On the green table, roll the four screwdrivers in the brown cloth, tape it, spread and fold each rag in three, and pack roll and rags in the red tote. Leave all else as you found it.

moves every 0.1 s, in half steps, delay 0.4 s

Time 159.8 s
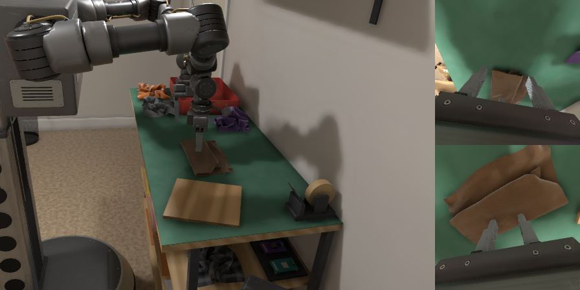C526 R497643530500600500503500400040e498538479 L485636570507595469597500525076e446545635

R523492488500538500500 L525504489506500502495
R523494488500538500500 L525504489506500502500
R522496490500538500500e502500491 L524504487507500501496
R523498491500538500500 L526504485510500501500
R522498492500538500500 L523504485512500502496
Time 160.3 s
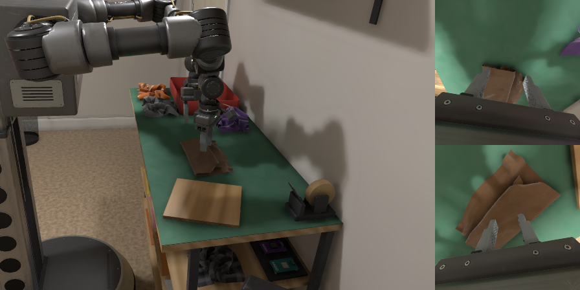C526 R503641527500600500468500405040e499540473 L493637567506597475597500524064e452545627

R522500492500538500500 L521504484510500503500
R522500492500538500500 L523504482510498503496
R522500492500538500500 L523504482512500502500
R522500492500538500500 L523504482512500502497
R523500491500538500500 L521504484512500502500
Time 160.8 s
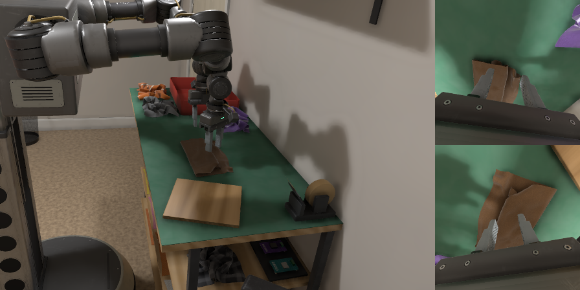C526 R510640524500600501434500425040e500541470 L500638564504598483597500524051e458544616

R522500492500538500500 L521504481512500502496
R522500492500538500500 L521504481512500502500
R521500494500536500500 L521504484509500502500
R514500496500522500500 L512504492506500502500
hold
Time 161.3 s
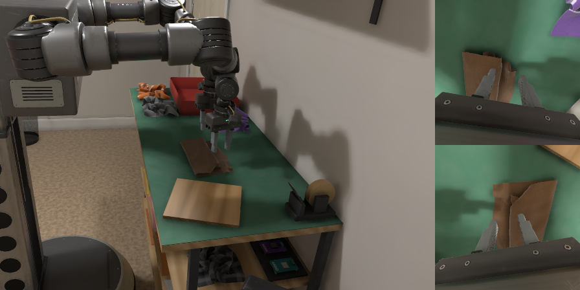C526 R516640522500600501412500453040e501544468 L506639559502600493597500525044e463544602

hold
R499498502498500499500 L500498500
hold
hold
R507482467502500494500 L504506485500500500496
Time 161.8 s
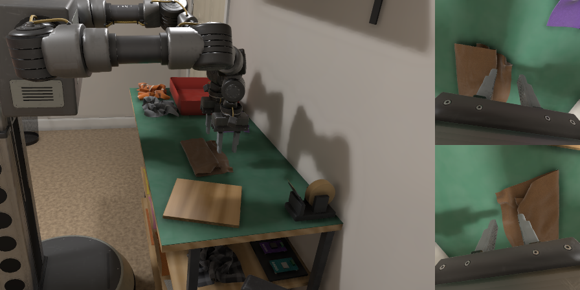C526 R520640520500600501403500475040e501546467 L510640556499600500597501525040e466545591

R514462434504500485500e507460414 L509512471500500500492
R519452416506500481500e503452400 L511514462
R517454415506500481500 L512514461
R517456418506498481500 L511516465
R520456420504496480500 L511518468500500500497
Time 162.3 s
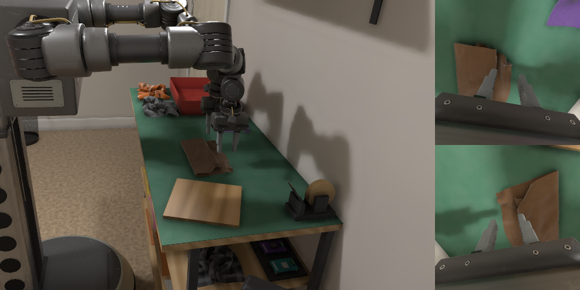C526 R521639519502600500403502475040e502545465 L511640555500600500597500525040e466545590

R523458417504496480500 L511518468
R524458413507496480500 L511518465
R525458411508494478500e465480392 L510518469
R525460414505494478500 L508518475
R524460416505494478500 L504518485
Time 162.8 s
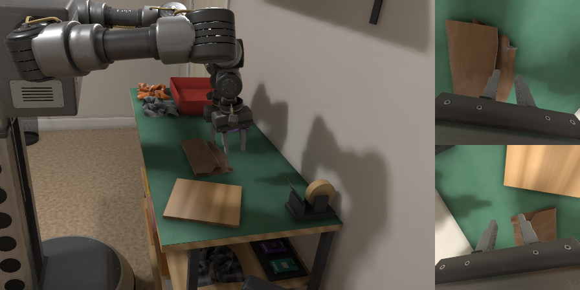C526 R526627497520598506406521474040e501534438 L514645546499600500597501525029e468550578

R524462418505494478500 L502516494
R524470418507492480500 L501514498
R525478421507492480500 L498514499
R525484421507492480500e436528409 L498512499
R526486423508492481500e432530416 L500508500
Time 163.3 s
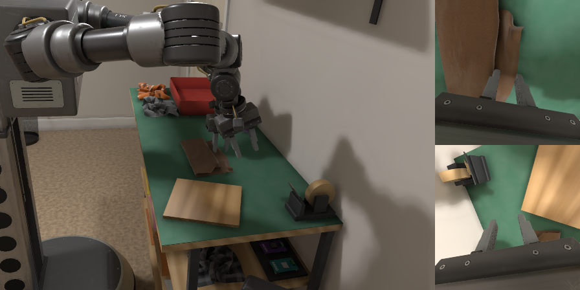C526 R533616474538591513413540472040e491531410 L516650538499600500597501525029e468556568

R525486424507492482500
R523488430507494482500
R515494455505496488500
R506498484 L500504500500500500497
hold
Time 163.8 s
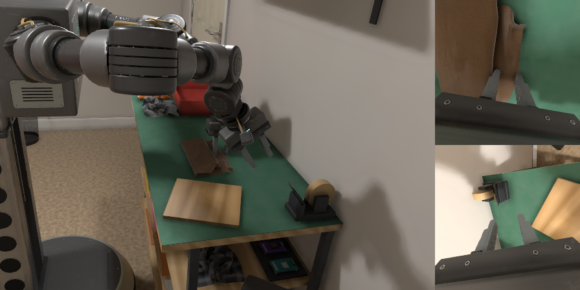C526 R539610452553582522424558469040e475537384 L516653538499600500597501525029e467558567

hold
hold
L499502502500500500500
hold
hold
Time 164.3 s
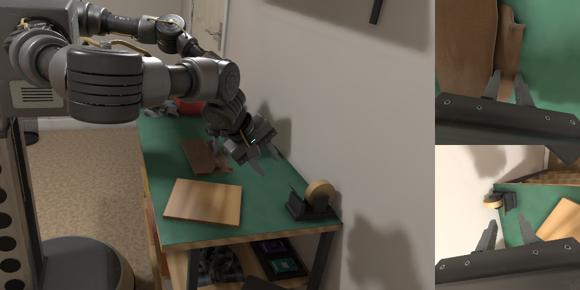C526 R542608443559576527430565469040e466542375 L516653538500600500597500525027e467558567

hold
hold
L497502500500500500495
L496502499500500500490
L494502500500500500490
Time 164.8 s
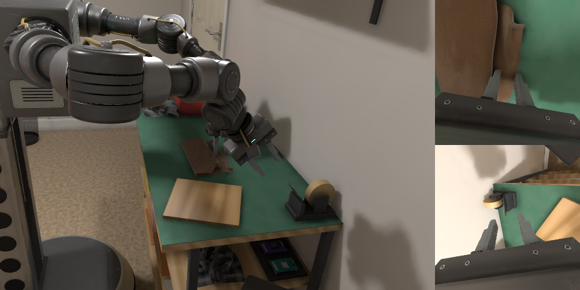C526 R543608443559576527430565469040e466542375 L516653538500600500597500525026e467558568

L494502500500500500491
L494502500
L493502499499500502497
hold
L496502499502500501497
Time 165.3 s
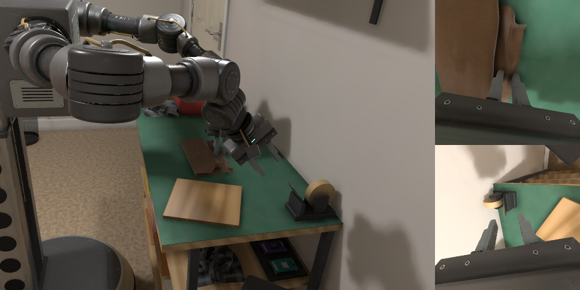C526 R543608443559576527430565469040e466542375 L516653538501600500597500525017e467558568

L493502499
L493502499500500500500
L493502499
hold
L496502499
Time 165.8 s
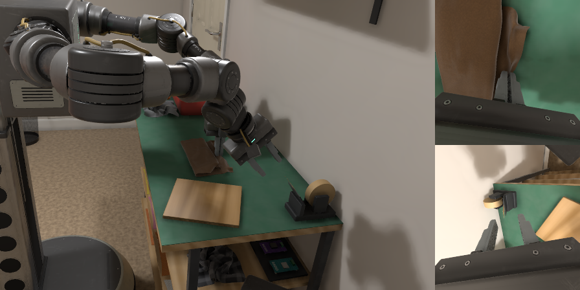C526 R543608443559576527430565469040e466542375 L515653538500600500597500525003e468558569

hold
L497502500499500502495
hold
hold
hold
hold
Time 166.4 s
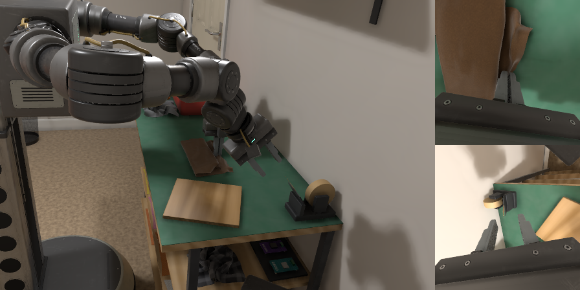C526 R543608443559576527430565469040e466542375 L514653537500600500597500525003e468557570

hold
L497494500e500488500
L496486499
L496482499
L497480500
L496480499
L491480498
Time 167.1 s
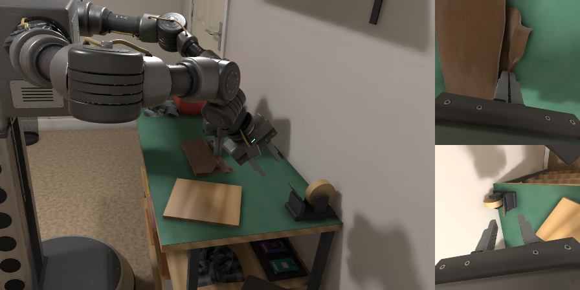C526 R543608443559576527430565469040e466542375 L514652538500600499597500525002e468557570

L487482497
L486484498
L484488497
L483490496
L481492494
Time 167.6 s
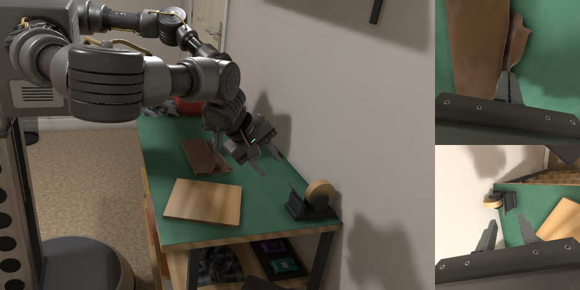C526 R543608443559576527430565469040e466542375 L512647537500600499597500525002e468552572

L480494496
L480496496
L480500496
L480504496
L480506496
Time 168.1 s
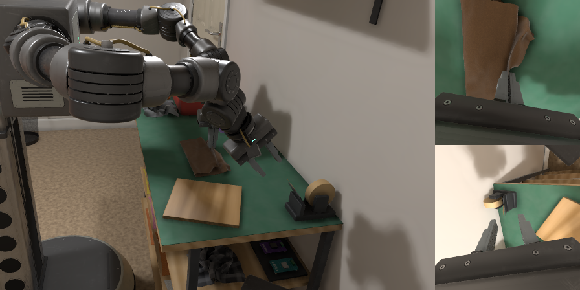C526 R543608443559576527430565469040e466542375 L508644536500600499597500525002e468549576

L481508494
L483508496
L488506498
hold
hold
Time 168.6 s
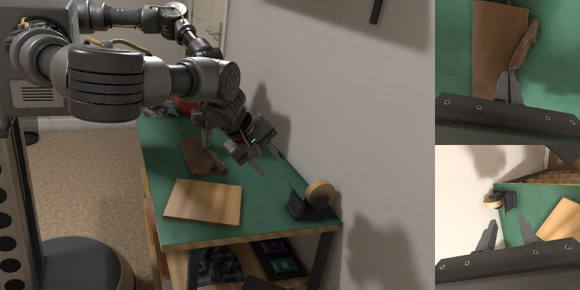C526 R543608443559576527430565469040e466542375 L503645535500600499597500525002e468549579

hold
hold
hold
hold
L493500499501500498513
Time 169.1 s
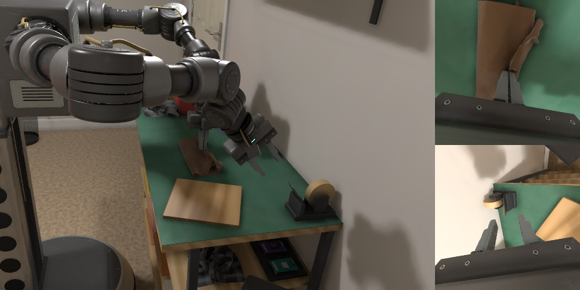C526 R543608443559576527430565469040e466542375 L500646534500600499597500525002e468550579

L488500498501500498527
L485500496
L485500496501500498523
L484500497
L484500497500500497513
L485500496
L485500496500500500514
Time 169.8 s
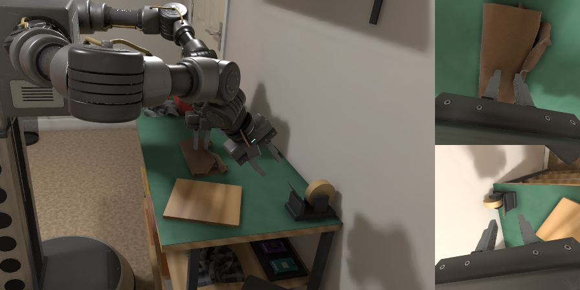C526 R543608443559576527430565469040e466542375 L498646534501600500597499525029e468550580

L484500497500500500500
L484502497500500497500
L490508499501500496500
L497512500502500494500e501498496
L500512500502500491500
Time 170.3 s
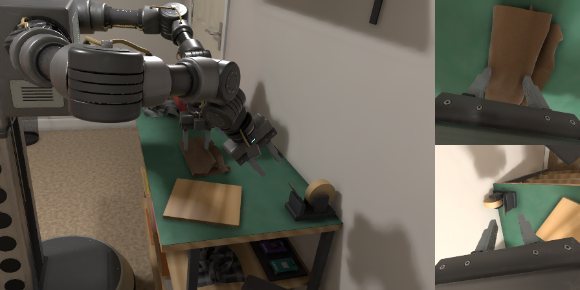C526 R543608443559576527430565469040e466542375 L495646532502600500597498525068e468550581

L501510498502500491495
L500508500502500494500
L499504502501500496489
L499502502
L497502500500500497495
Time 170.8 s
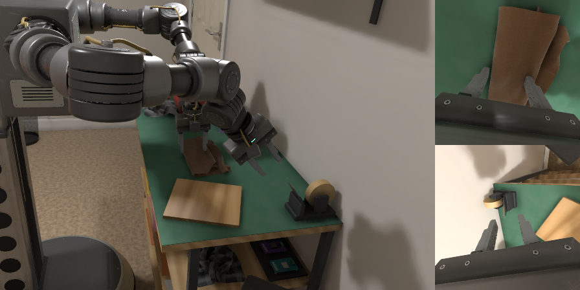C526 R543608443559576527430565469040e466542375 L493648532507600502597493525068e468550581

L496500499501500496500
L494500498501500496493
L494500498
L493500499501500498496
L493498499501500496500
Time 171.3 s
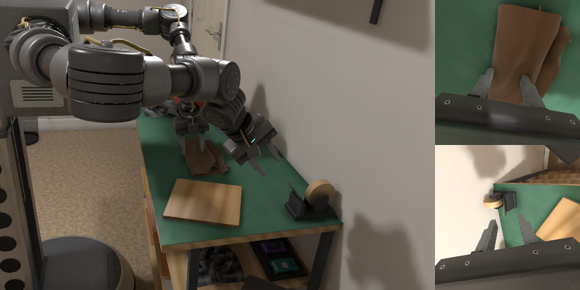C526 R543608443559576527430565469040e466542375 L492649532511599502596489524052e468551581

L494498500501500496500
L497500500
hold
hold
hold
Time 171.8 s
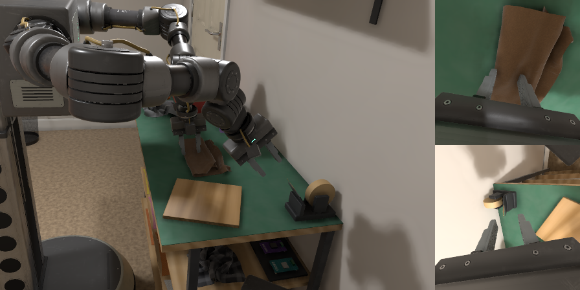C526 R543608443559576527430565469040e466542375 L491649532514599503596486524041e468551580

L500492500499500502505
L500482500498500506523
L510476503497500513500
L523474507496500517528
L536476510496500517500
L541482511496500517522
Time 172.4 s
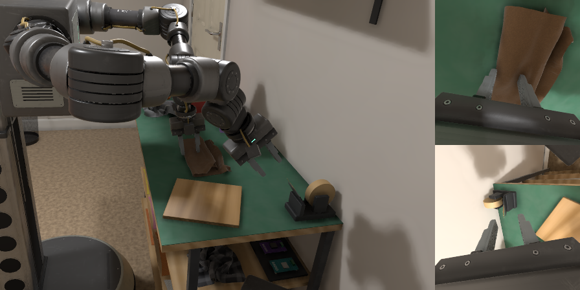C526 R543608443559576527430565469040e466542375 L490649531515599503596485524041e468550581

L542488509496500517500
L541494511496500515511
L536500510497500510500
L532506509498500509500
L522512505499500507500
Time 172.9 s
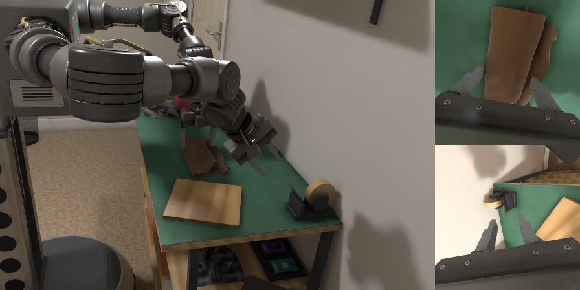C526 R543608443559576527430565469040e466542375 L497643533500600500597500525097e467548580

L512512502499500504500
L504508501
L500502503500500500500
L499500502
hold
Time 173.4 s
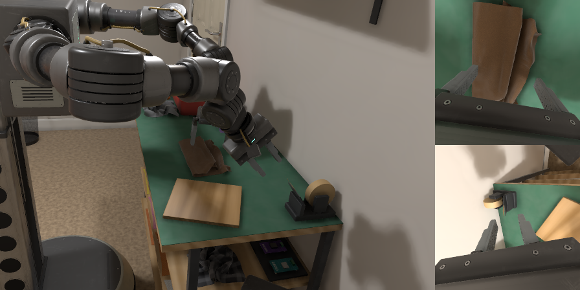C526 R543608443559576527430565469040e466542375 L506643536490599497596511524108e468550573

L500502500500500503500
L497510500499500507500
L496518499497500513500
L493518496497500510500
L490514497498500506500
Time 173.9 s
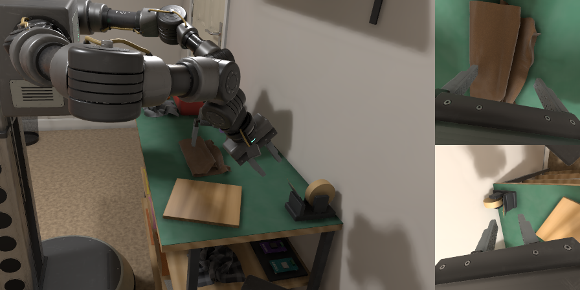C526 R543608443559576527430565469040e466542375 L506644536489599497596512524108e468551572

L486508498
L483502499
L481496497503500497500
L483490496502500491500
L483490496503500487500
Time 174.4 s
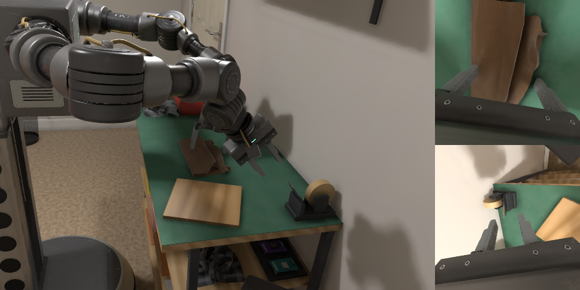C526 R543608443559576527430565469040e466542375 L505648535481598495595519524108e467555567

L483490496503500484500
L478492495504500483500
L477494493506500481497
L475498492504500480500
L477502493503500481500
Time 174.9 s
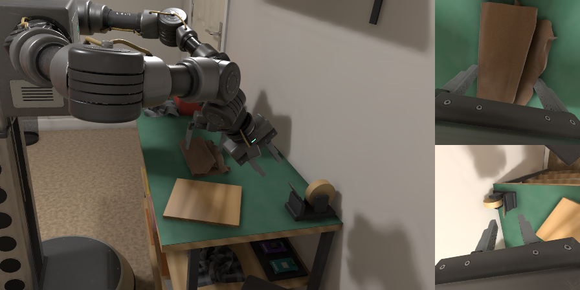C526 R543608443559576527430565469040e466542375 L501647534486599497596514524108e468553575

L483506496503500484488
L488510498503500490473
L493512499504500493500
L496512499502500494488
L497510500
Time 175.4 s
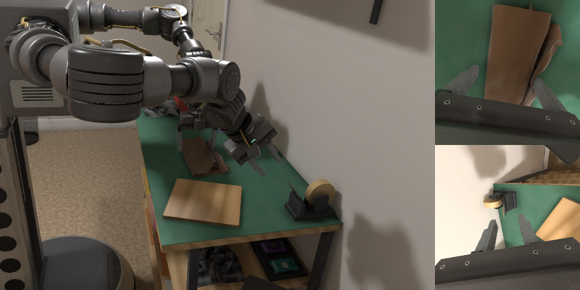C526 R543608443559576527430565469040e466542375 L495646532504600501597496525105e468551582

L502506501500500500492
L502504501e501498498
L497504500499500502493e500496500
L496502499
L494502500500500500490
